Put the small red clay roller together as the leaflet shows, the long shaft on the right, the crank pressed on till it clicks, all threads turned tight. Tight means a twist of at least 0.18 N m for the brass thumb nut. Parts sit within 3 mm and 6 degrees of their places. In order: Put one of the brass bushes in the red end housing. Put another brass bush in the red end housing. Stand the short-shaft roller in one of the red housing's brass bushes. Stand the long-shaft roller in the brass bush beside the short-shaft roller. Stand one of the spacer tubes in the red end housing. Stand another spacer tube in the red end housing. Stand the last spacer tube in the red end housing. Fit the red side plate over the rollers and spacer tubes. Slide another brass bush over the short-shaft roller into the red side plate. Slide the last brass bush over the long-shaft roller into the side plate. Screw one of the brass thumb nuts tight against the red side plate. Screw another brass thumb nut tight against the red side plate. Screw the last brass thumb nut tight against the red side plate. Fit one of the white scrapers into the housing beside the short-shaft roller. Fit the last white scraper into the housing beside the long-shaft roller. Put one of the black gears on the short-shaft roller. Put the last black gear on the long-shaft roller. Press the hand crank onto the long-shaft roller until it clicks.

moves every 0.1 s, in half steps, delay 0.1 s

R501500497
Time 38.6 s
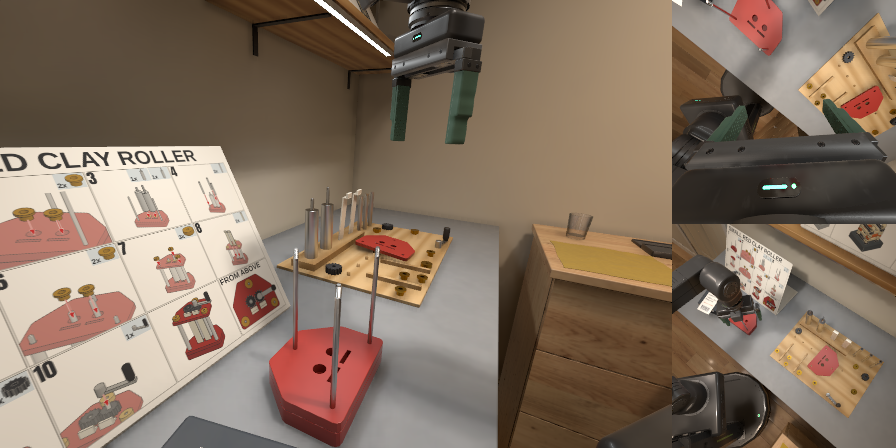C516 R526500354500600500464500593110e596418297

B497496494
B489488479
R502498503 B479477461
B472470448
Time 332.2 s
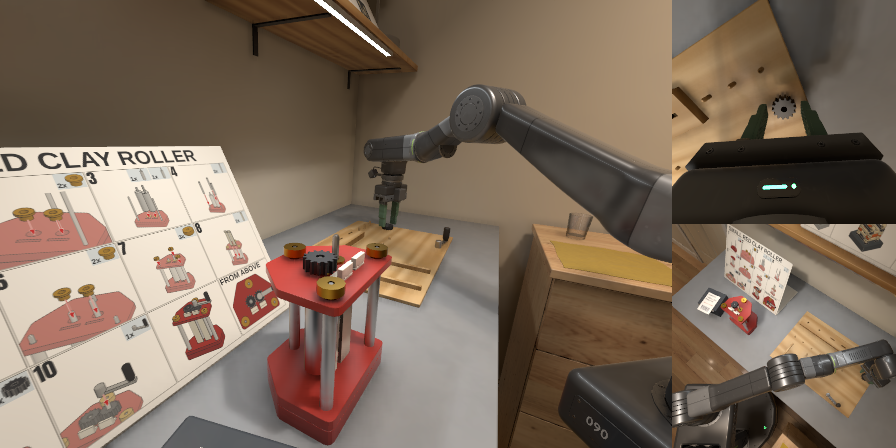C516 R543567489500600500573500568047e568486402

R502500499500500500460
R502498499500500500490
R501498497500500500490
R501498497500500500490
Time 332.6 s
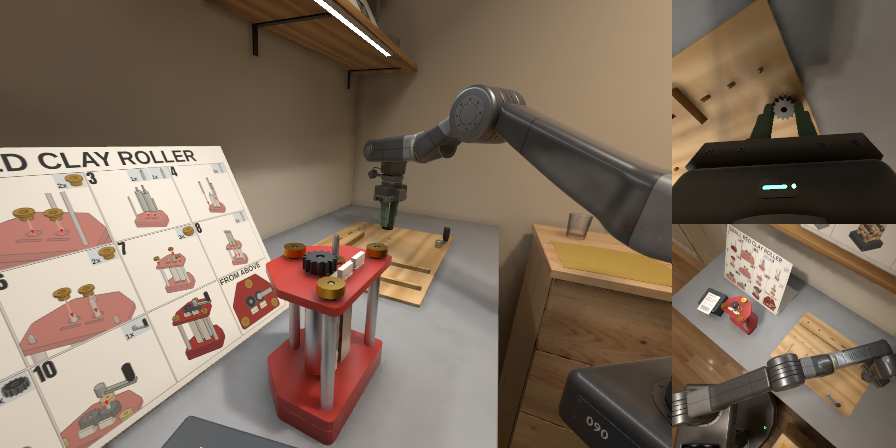C516 R543567489500600500573500568030e568487402

hold
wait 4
R501486497
R500470496
R496452481500496500500
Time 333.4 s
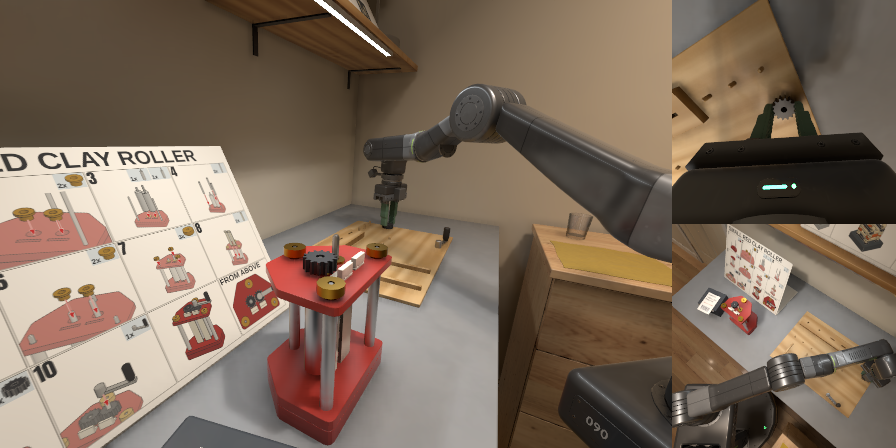C516 R543565489500600500573500568030e568486402

R491444461500490500500
R480442429500482500500
R472450400500476500500
R467456383500472500500
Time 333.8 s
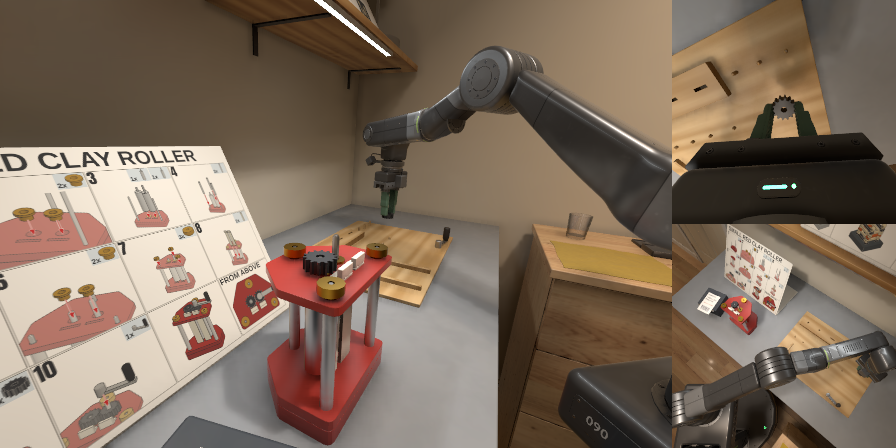C516 R540555478500600500566500575030e569473395

R467460376500468500500
R467464376498468501500
R467464376497468499500
R466464377499468498500
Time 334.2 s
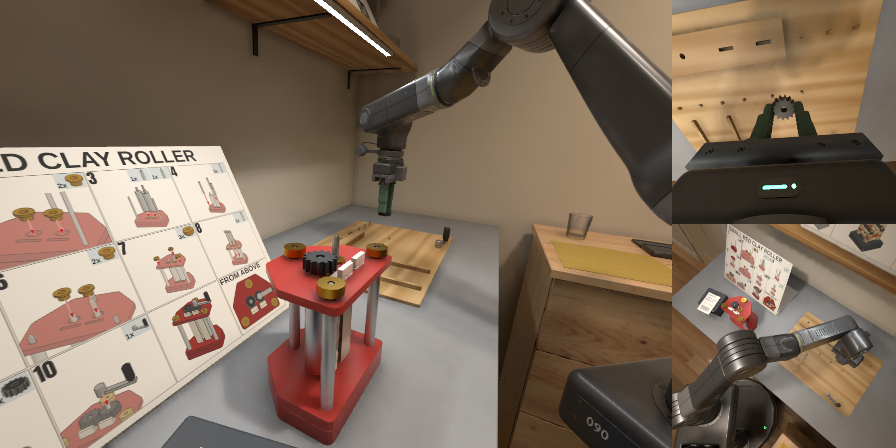C516 R533547452499600501548500588030e569452376

R465464375500468500500
R465464375498468501500
R466464377498468501500
R467464376499470498500
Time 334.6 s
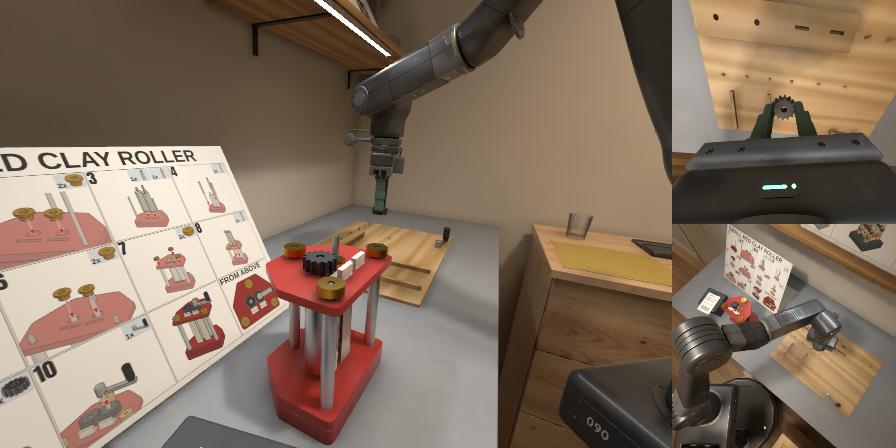C516 R525539425499600501525500597030e570438358

R467464376499470498500
R466464377498468501500
R466462377498468501500
R467462376498468501500
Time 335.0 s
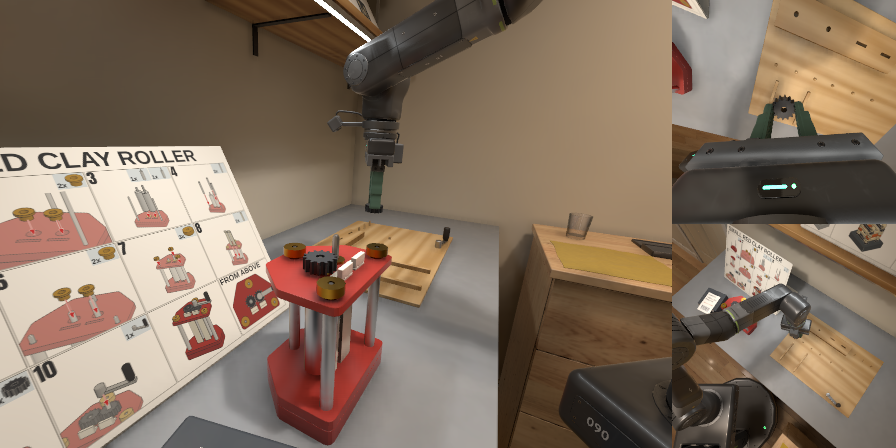C516 R518532399500600501502499600030e574430341

R466462377500468500500
R466462377500468500500
R466462377497470499500
R466462377497470499500
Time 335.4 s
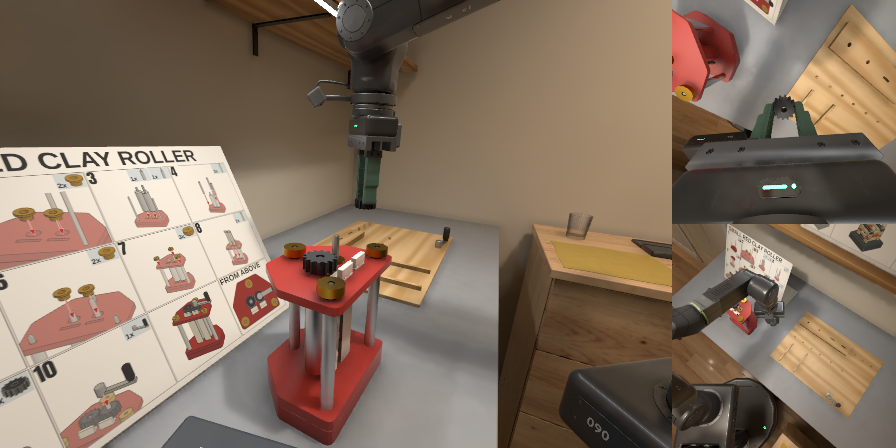C516 R511524372500600501478499598030e579424327

R466464377498468501500
R467466378498468501500
R470470384500470500500
R472482400500476500500
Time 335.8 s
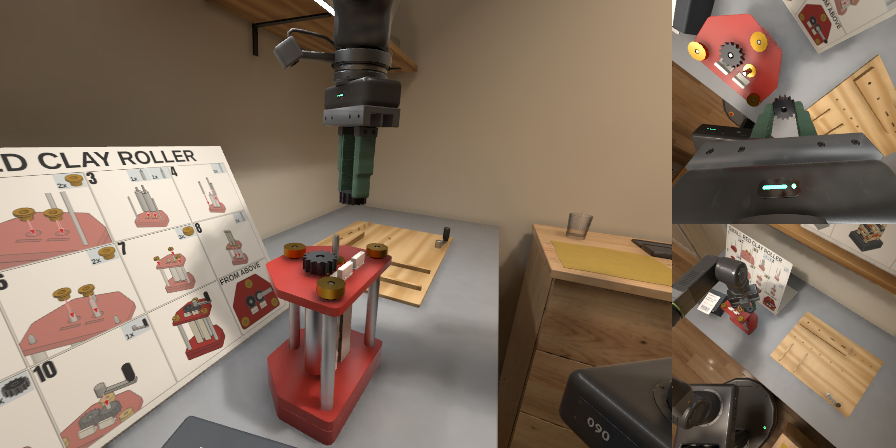C516 R504517346500600500456499590030e584422317

R478498422498482501500
R485518453497488499500
R494528478
R498526492498498501500
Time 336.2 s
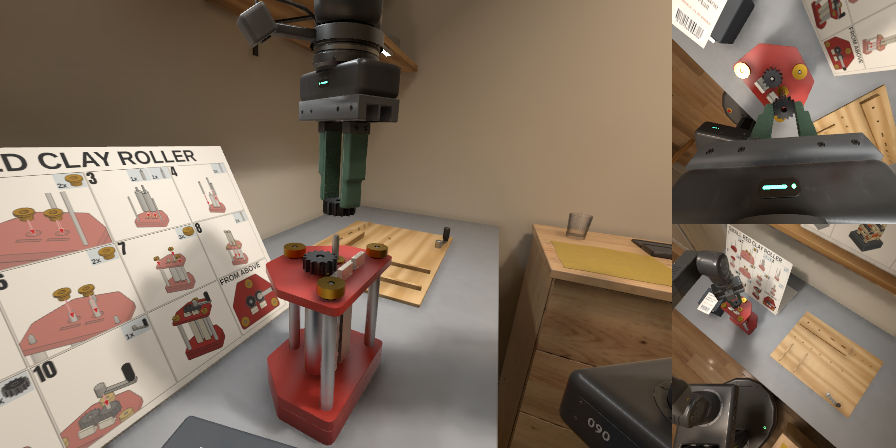C516 R500518332500600500445500584030e583422313

R501516497
R502508499
hold
hold
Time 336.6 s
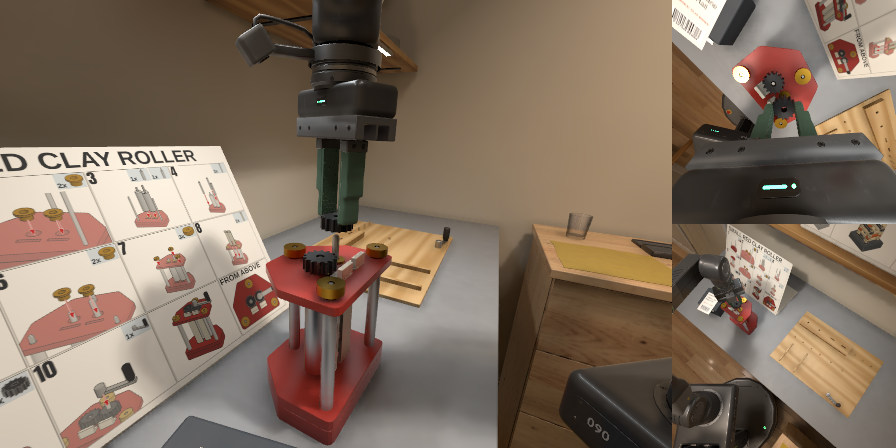C516 R499521331500600500445500584030e581423313

hold
hold
hold
R503500501
R504500502
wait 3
R500500500502500499500
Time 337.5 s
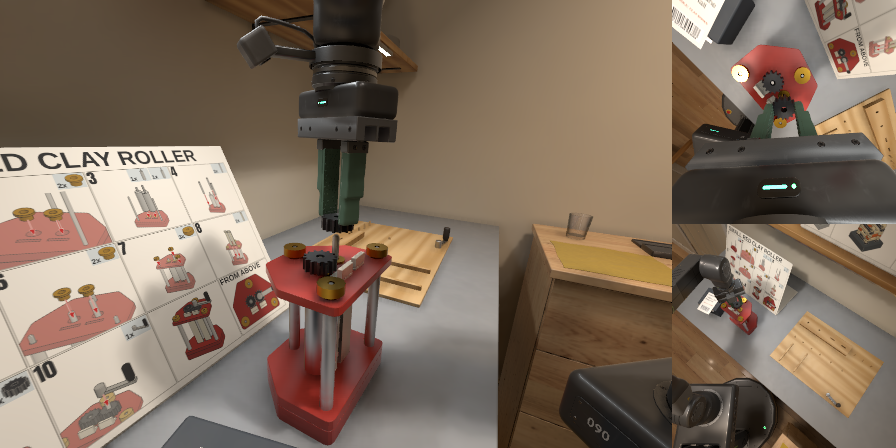C516 R500521332500600500445500584030e581423313

R499502498502498499500
R501506497
R502510499
R503514501
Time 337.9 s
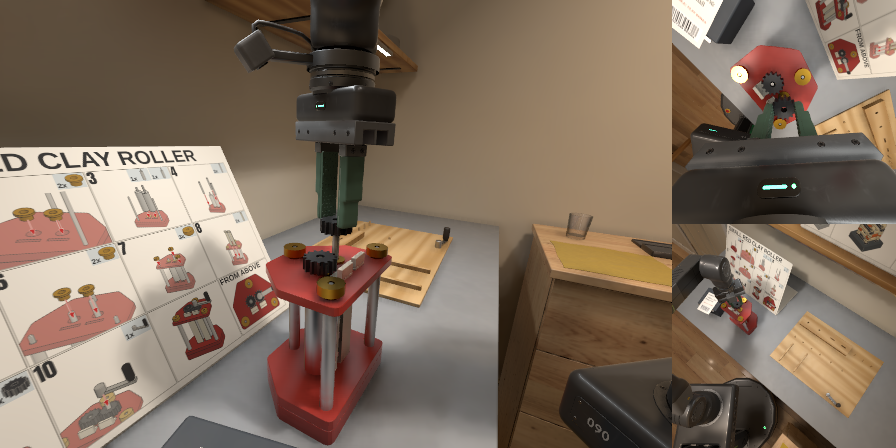C516 R499522332500600500444500583030e580423313

R502518499
R502520499
R502520499
R503520501
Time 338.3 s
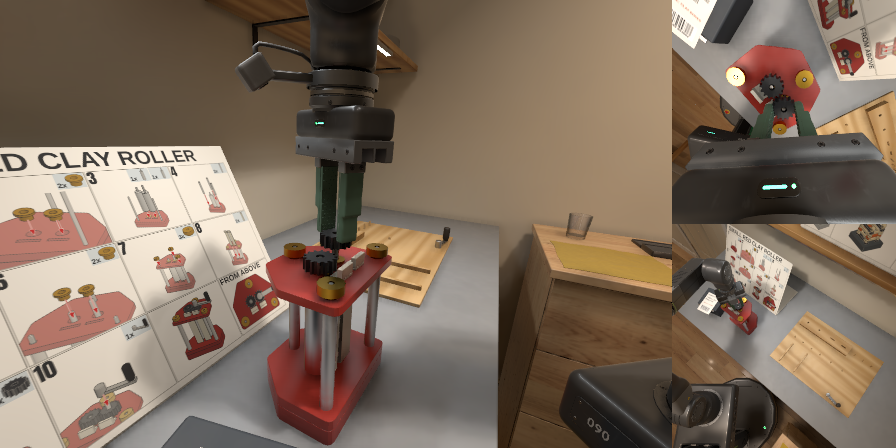C516 R499527332500600500444500583030e579424313

R502516499
R502508499
hold
hold
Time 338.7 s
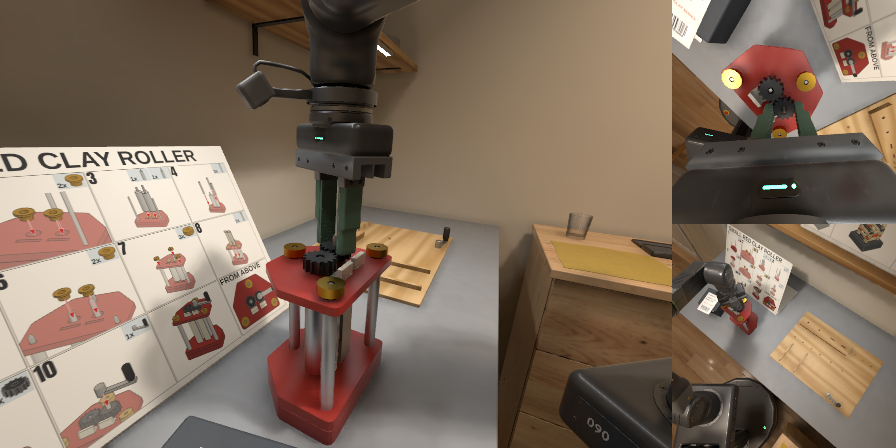C516 R499530332500600500444500583030e577424313

R503500501500500500510
R502500499500500500509
hold
hold
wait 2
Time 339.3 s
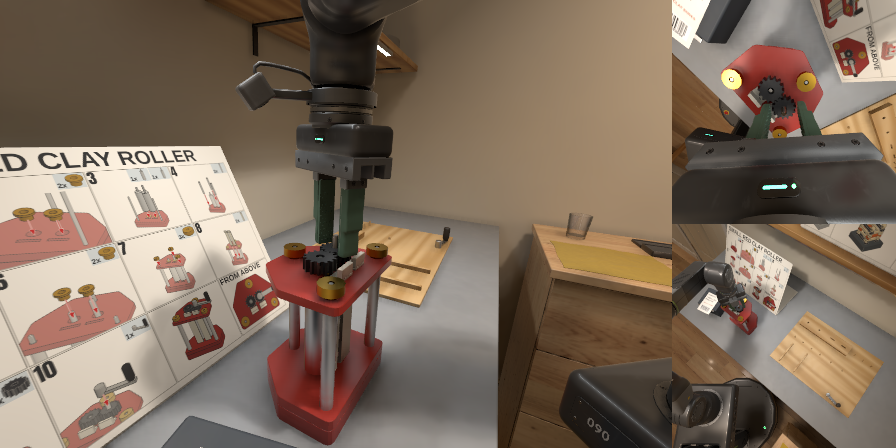C516 R499530331500600500444500583039e577424313

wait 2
R503486501
R504474502
R510468513501504502500
R517470525500508500500
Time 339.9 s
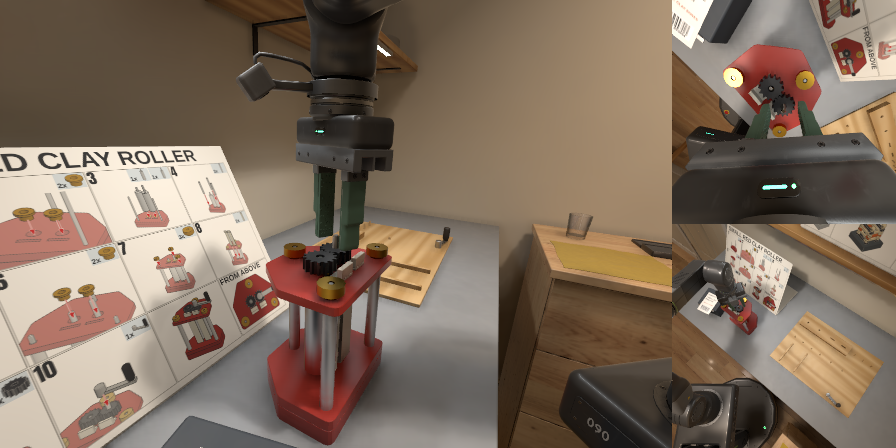C516 R499527332500600500444500583039e578424313

R532480548500516500500
R545496569500522500500
R558510589500526500500
R567518600500530500493
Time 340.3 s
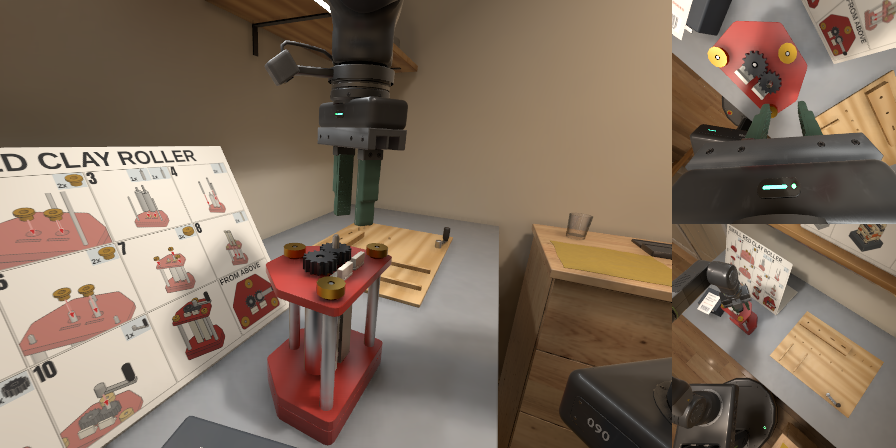C516 R505523342500600500454500589039e583422315

R568522606500532500500
R568524606502534499500
R568526606502534499500
R568526606502532499500
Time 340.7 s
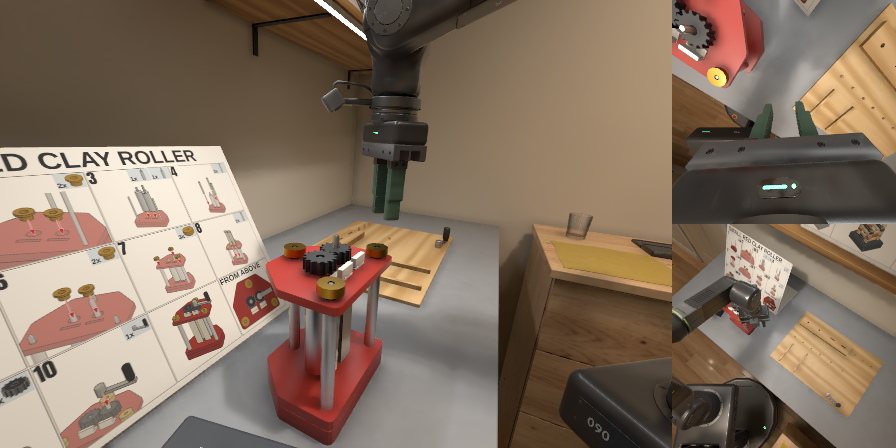C516 R519528364500600500475500597032e587422322

R568526606502532499500
R568526606502534499500
R568526606502534499500
R567526607502532499500
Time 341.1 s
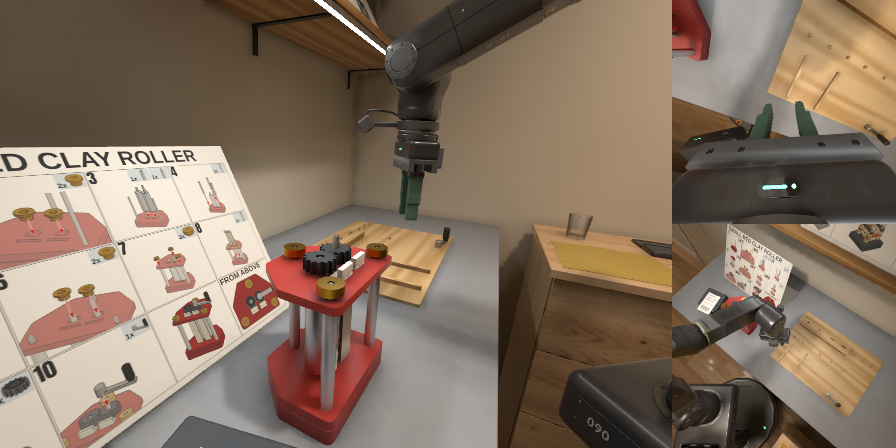C516 R534534387500600500500500600032e586423331

R567524607502532499500
R567524607502534499500
R567524607503534501500
R568526606503532501500
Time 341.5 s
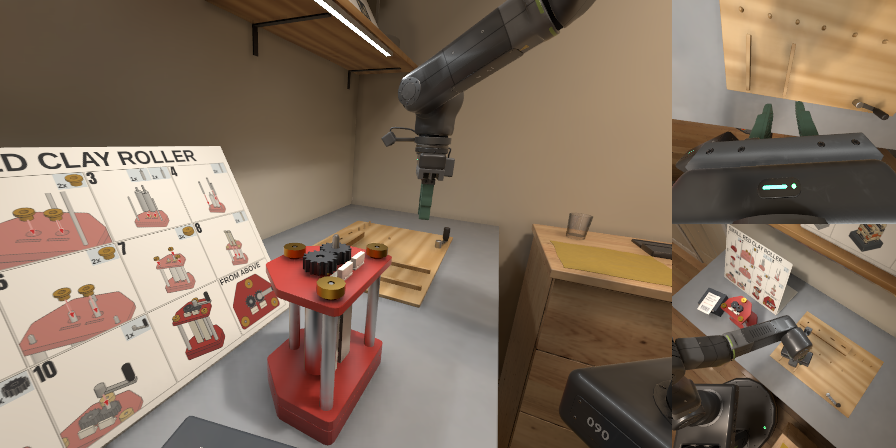C516 R548539410500600499524500597032e585427344

R568526606502532499500
R566528605500532500500
R561532601500532500500
R558536592502528499500
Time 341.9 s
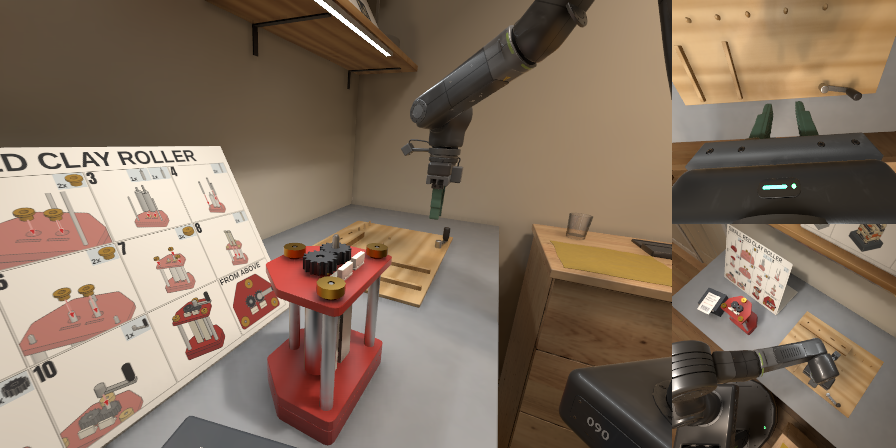C516 R562545433500600499547501588032e586434361

R541542567502520499500
R526544541502512499500
R510534517502506499500
R502522503
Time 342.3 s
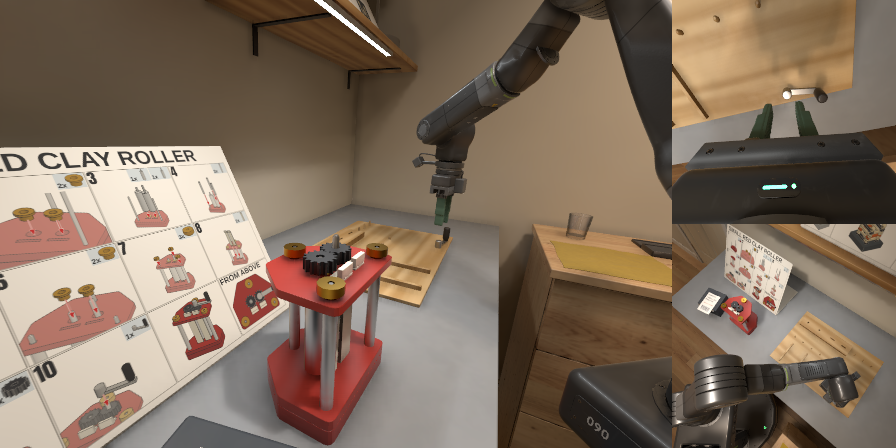C516 R571554448500600499560501580032e586442374

hold
R499502498
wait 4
R498498497
hold
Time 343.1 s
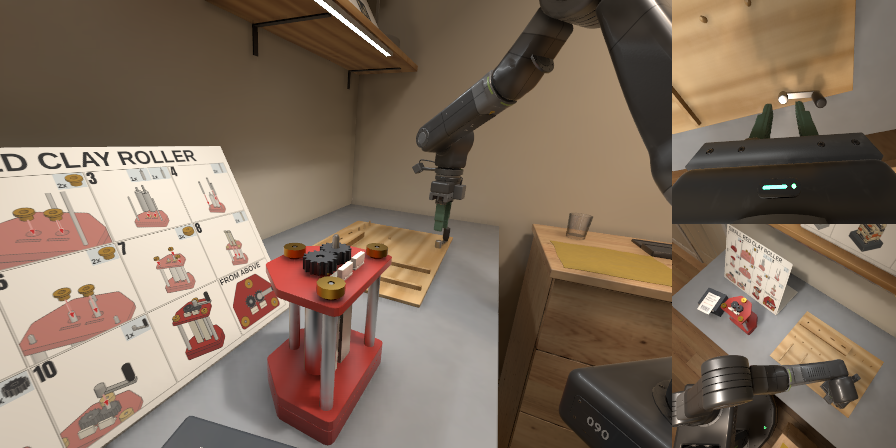C516 R572557449500600500561500579032e586443376

hold
hold
R501512497
R500526496
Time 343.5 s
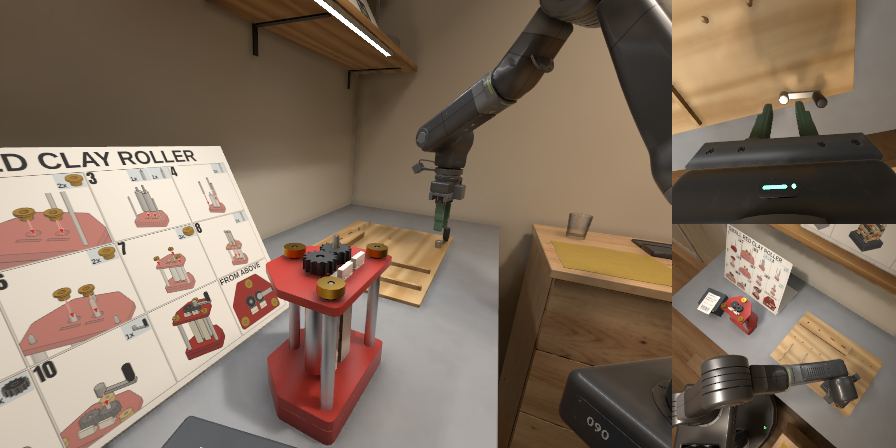C516 R571557449500600500561500579032e586443375

R501540497
R501544497
R501536497
R499522498501502502468
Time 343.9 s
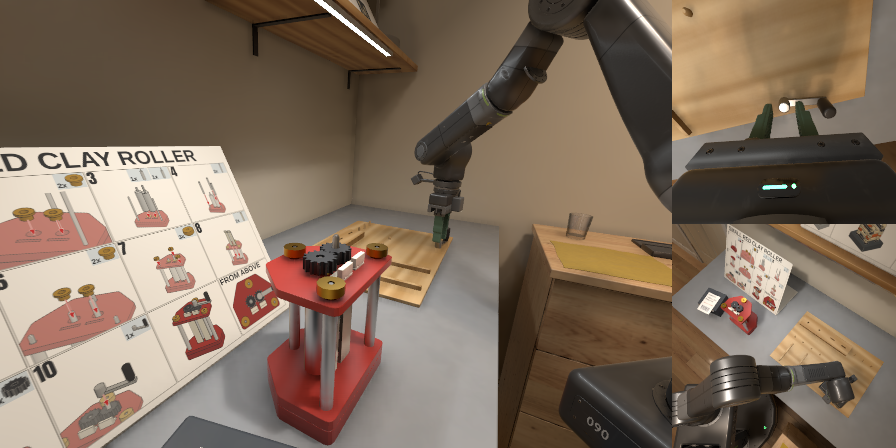C516 R571566449500600500561500579032e584446379

R499512498
R502506499
hold
hold
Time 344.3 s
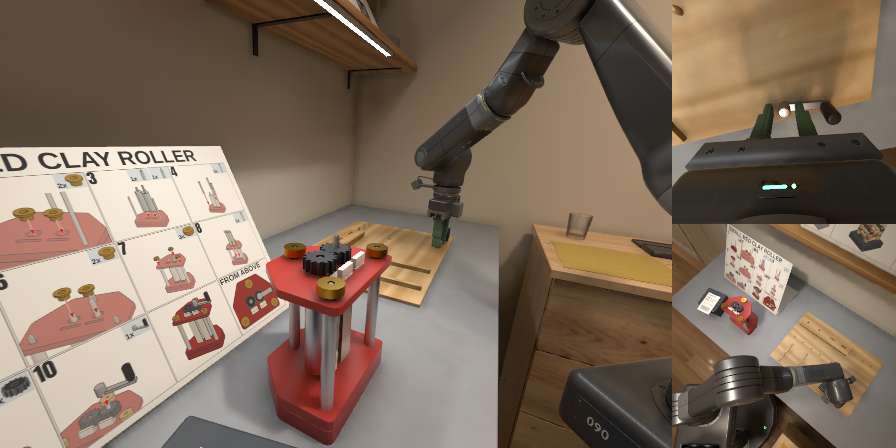C516 R571568449499600500562500579020e584448380

hold
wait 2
R499484498
R497468495
R489452481502498499500
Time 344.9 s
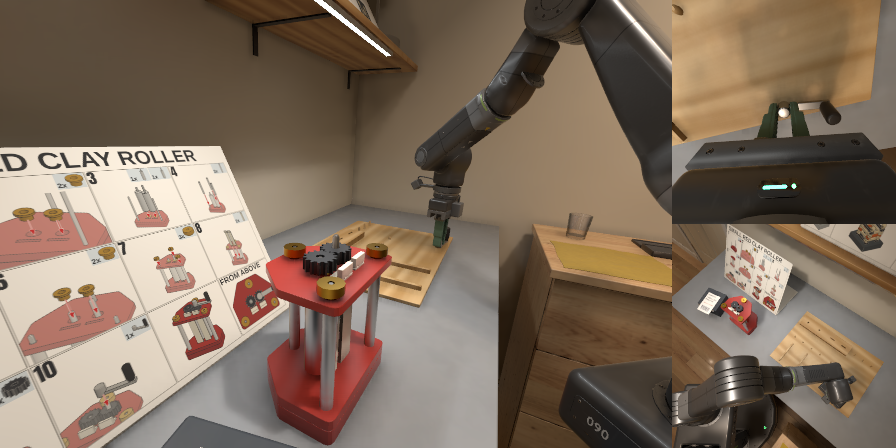C516 R571567449499600500562500579017e584447380

R478442462
R462438434500498500500
R445444409500496500500
R435450396500496500500
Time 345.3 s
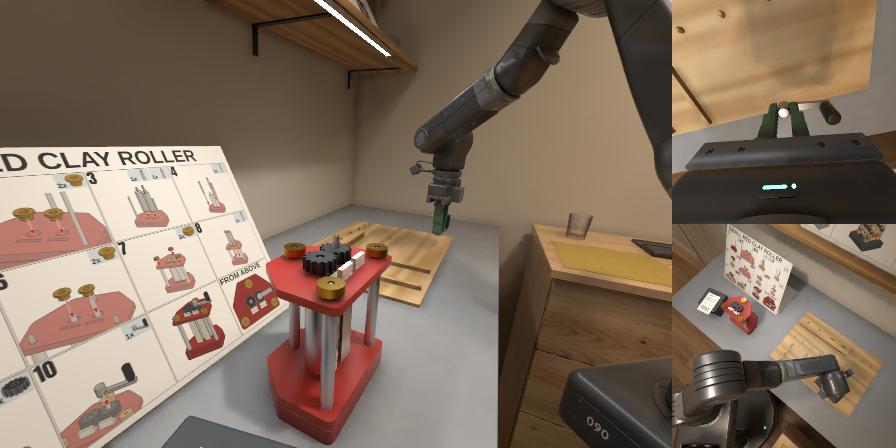C516 R567556441500600501561500580017e584439370

R432454391497496499500
R431458389497496499500
R431458389500496500500
R433458388500496500500
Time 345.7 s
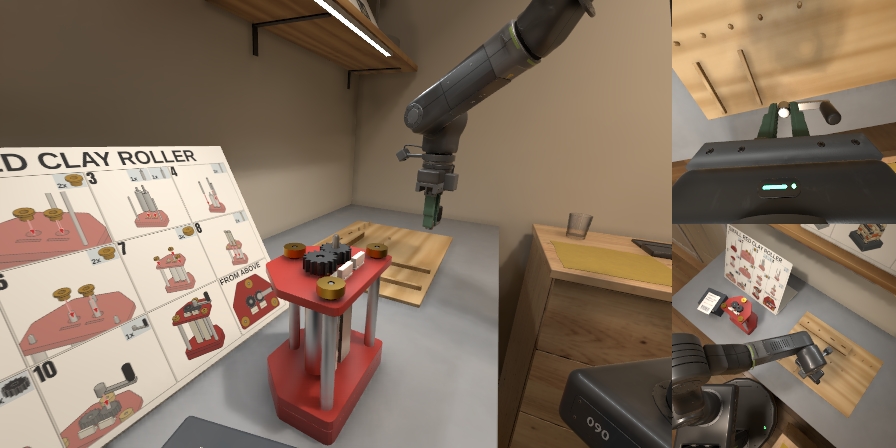C516 R553546418500600501558499581017e583430352

R433458388498494501500
R431458389
R431458389498496501500
R431456389498496501500
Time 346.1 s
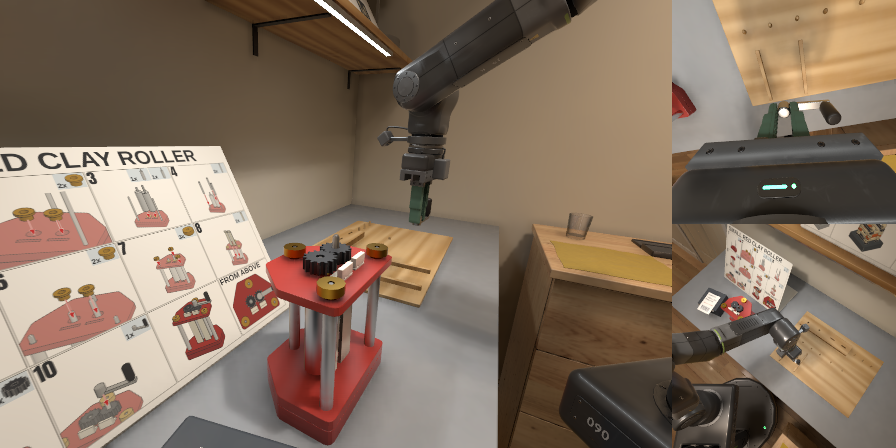C516 R538537395500600501555499583017e585424335

R432456391498496501500
R432456391498496501500
R433458388498494501500
R432458387
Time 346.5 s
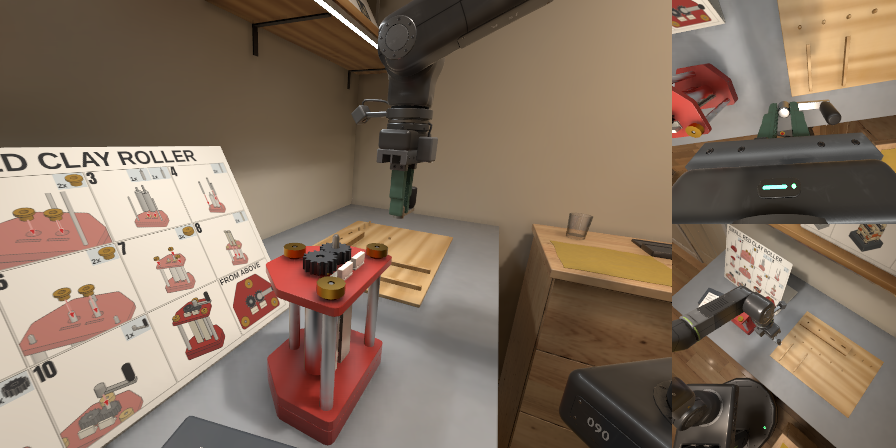C516 R524528371500600501553500585017e588422324

R431456389500496500500
R432460391500496500500
R434466395498496501500
R443478410498496501500
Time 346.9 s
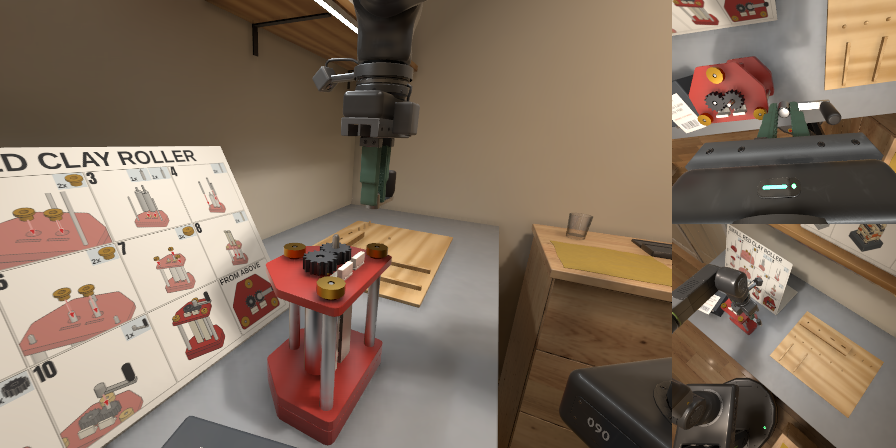C516 R510519348500600501550499587017e587421316

R454494429498496501500
R472514456
R485528478
R496526493
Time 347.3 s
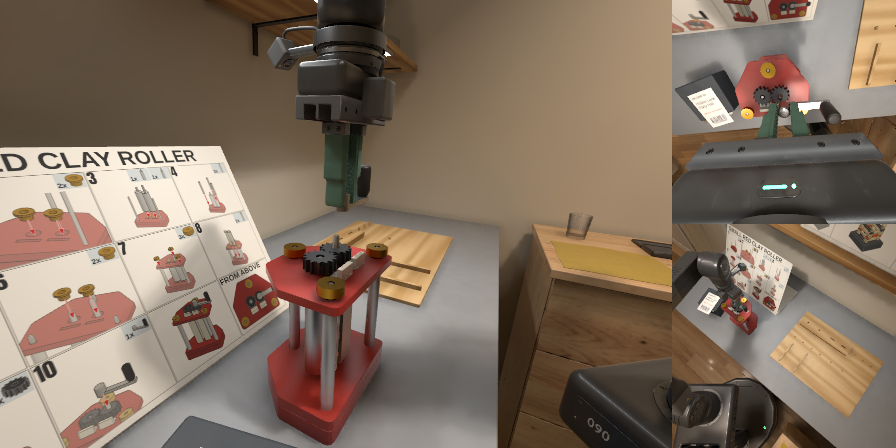C516 R500518332500600501548500588017e583422313

R501518497
hold
hold
hold
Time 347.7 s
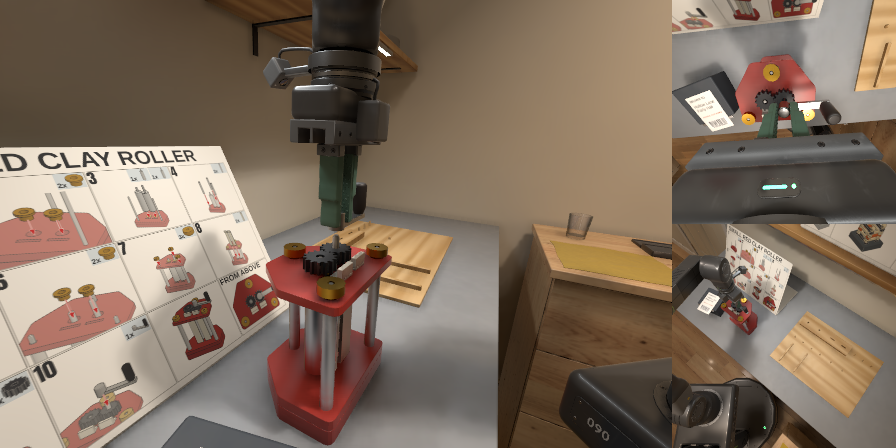C516 R499522331500600500548500588017e581423313

hold
hold
R503498501
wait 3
R503500501
R503502501
R502506499
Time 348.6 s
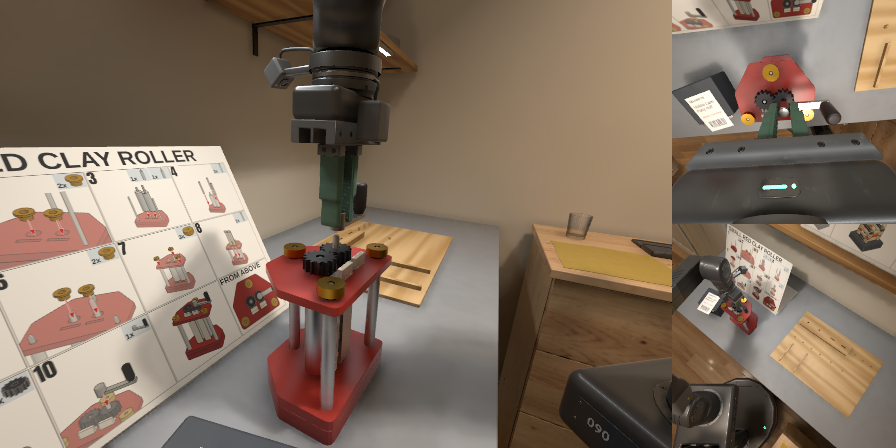C516 R499522332500600500548500588017e581423313

R502510499
R502514499
R502514499
R502514499
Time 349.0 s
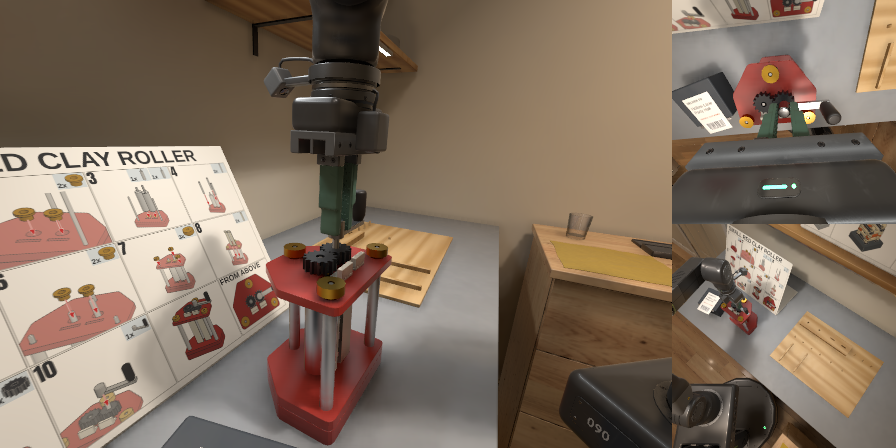C516 R499525332500600500548500588017e580423313

R503514501
hold
hold
R502500499
hold
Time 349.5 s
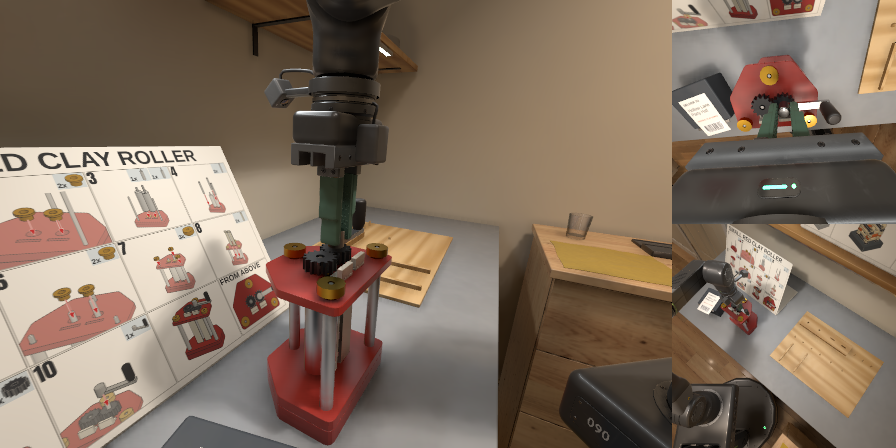C516 R499527332500600500548500588017e578424313

hold
R502504499
R500508500
R500514500
R502518499
R502524499
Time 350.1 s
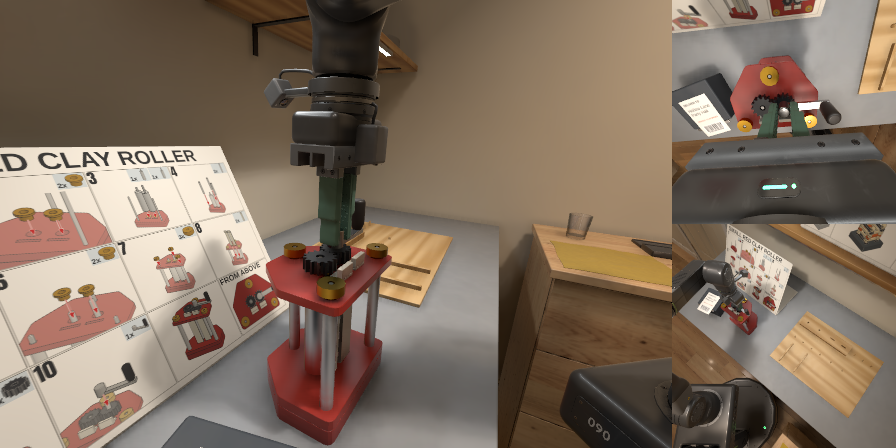C516 R499528332499600500548500588017e578424313

R502526499
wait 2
R502518499
R502512499
R502506499
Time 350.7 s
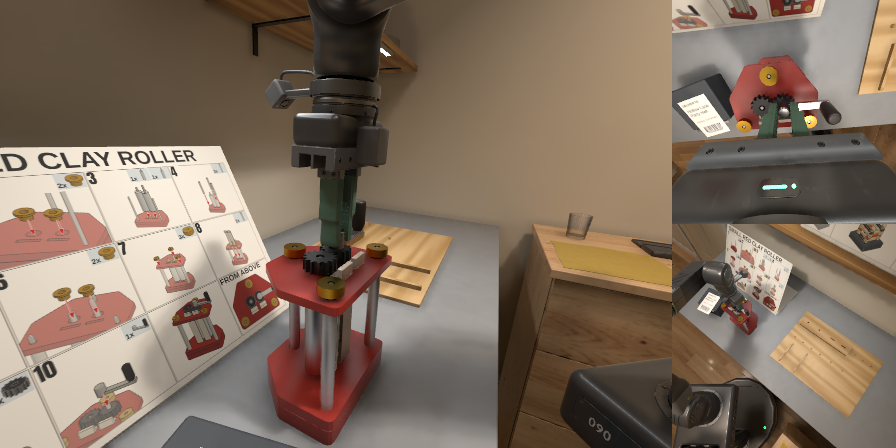C516 R499528332499600501548500588017e578424313

R502500499
R502496499
R502494499500500500500
hold
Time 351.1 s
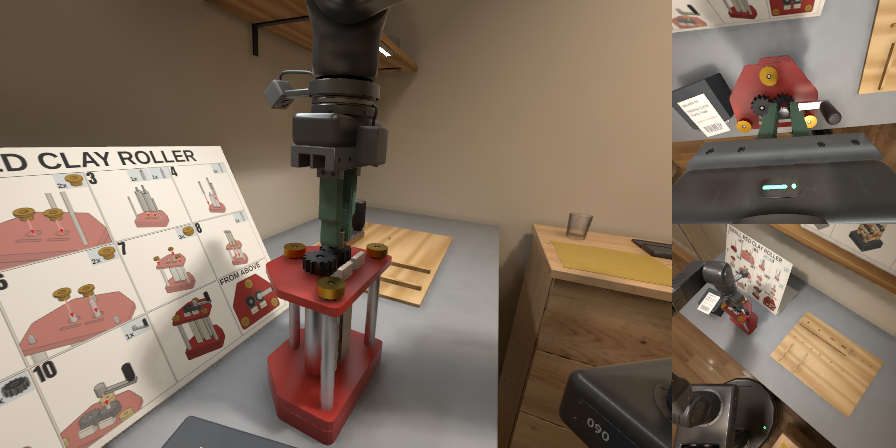C516 R499528332500600500548500588017e578424313

R502494499
hold
hold
R502496499
R502498499500500500510
R502500499500500500509
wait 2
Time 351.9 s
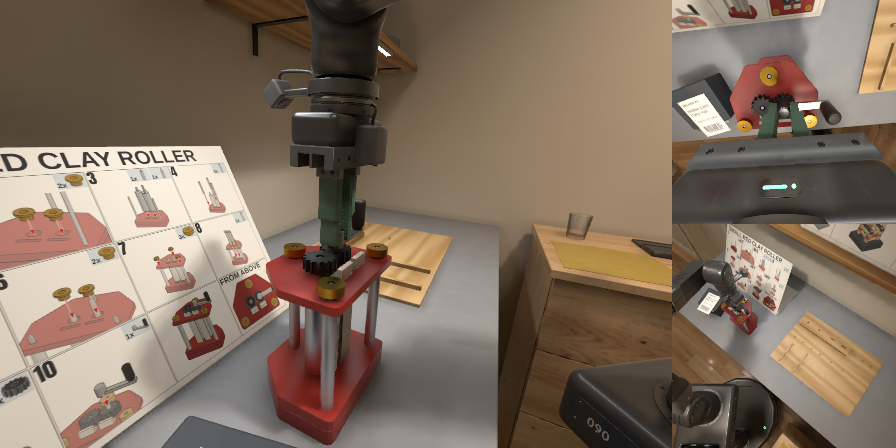C516 R499528332500600501548500588017e578424313

hold
hold
hold
hold
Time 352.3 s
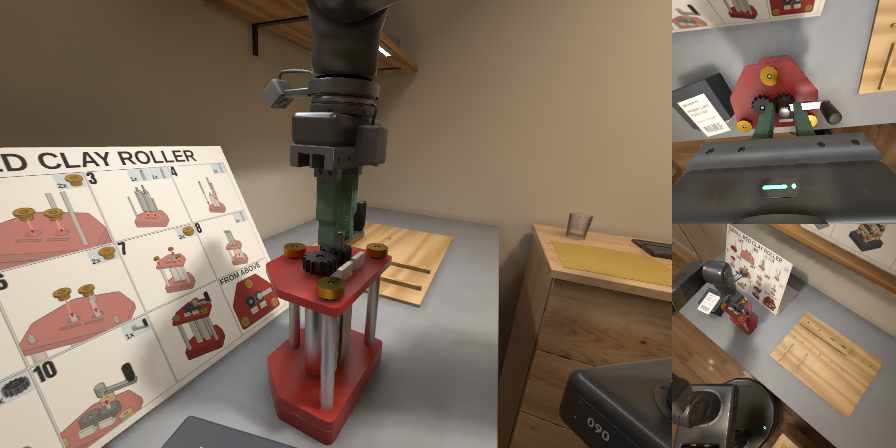C516 R499528332500600501548500588026e578424313

R503488501
R503474501
R506450499
R512430497500500500534
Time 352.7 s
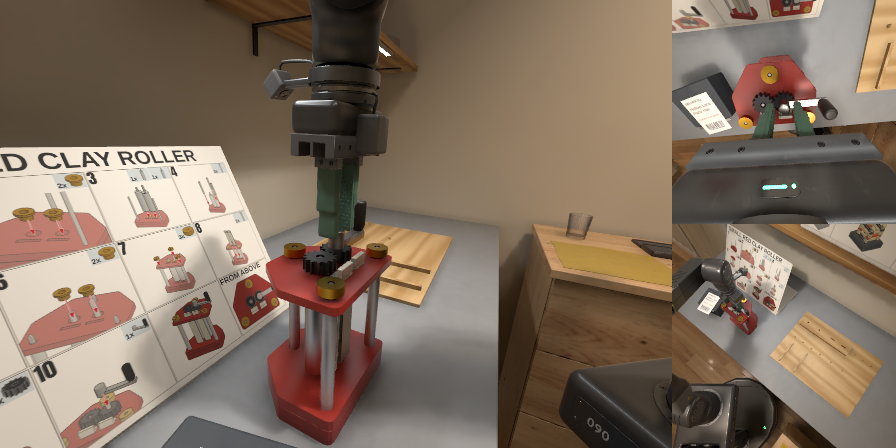C516 R499524332500600500548500588026e579423313

R521416497
R526412497
R528424496
R525444495
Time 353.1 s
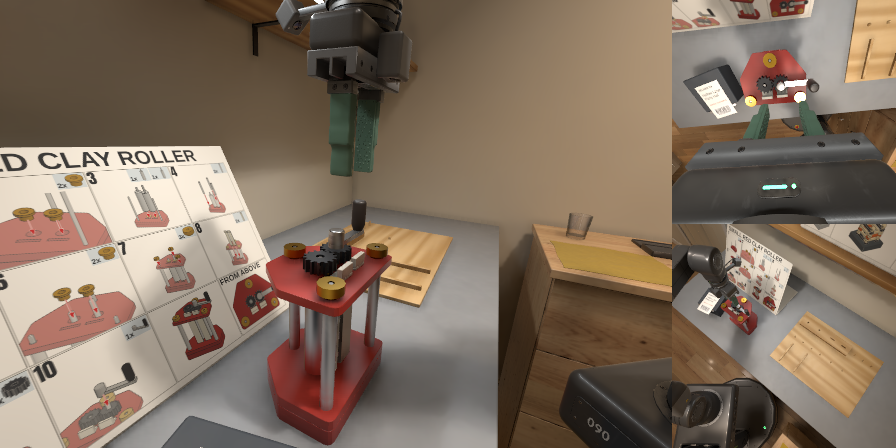C516 R504506331500600501548500588054e589421312

R519476496
R511502498
R504510500
hold
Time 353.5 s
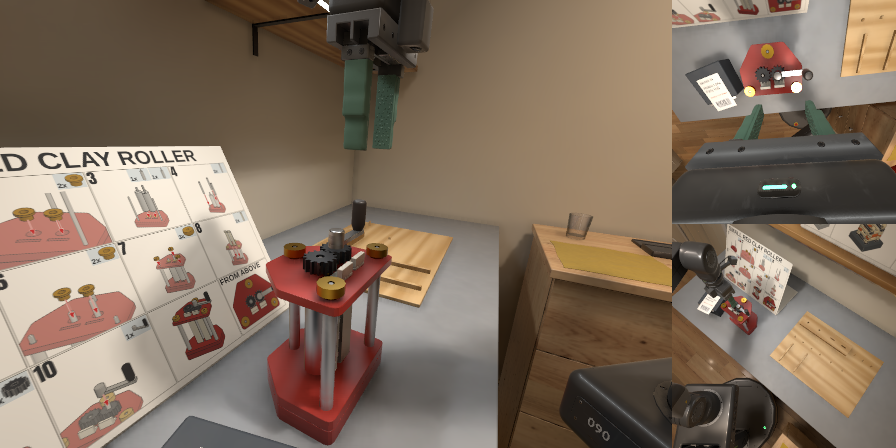C516 R507502331500600501548500588060e595419312

hold
hold
hold
hold
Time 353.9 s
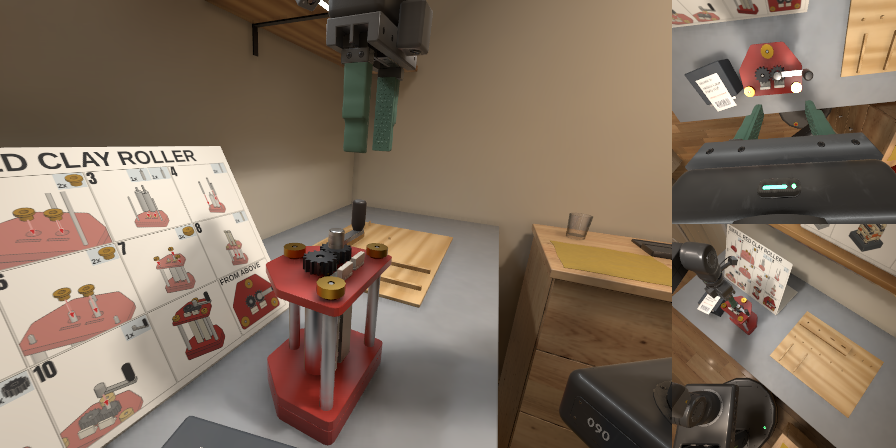C516 R507503331500600500548500588060e594419312

hold
hold
hold
hold
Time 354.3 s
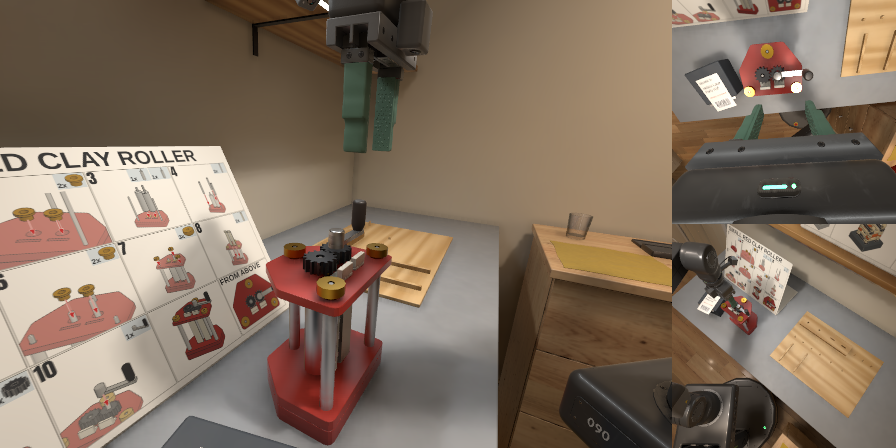C516 R507503331500600500548500588060e594419312

done
